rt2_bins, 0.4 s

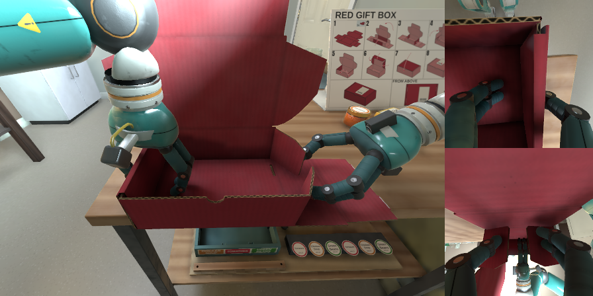R 404 -169 35, 4 82 -57, -100 5 0, 60, tips 0 -37 145, 12 36 146, -12 45 147. L 413 91 22, 2 6 -100, 16 99 6, 50, tips 0 34 145, 12 -33 146, -12 -33 146. Base. Head -4 37. Camera 194 -6 254, 80 -6 -60, -7 -100 0

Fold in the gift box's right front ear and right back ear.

0 128 153 127 128 128 126 176 128 139 127 128 118 127 128 125 128 128 128 128 128 128 128 136 128 128 128 128 128 128 128 128 128 128 128 128 128 128
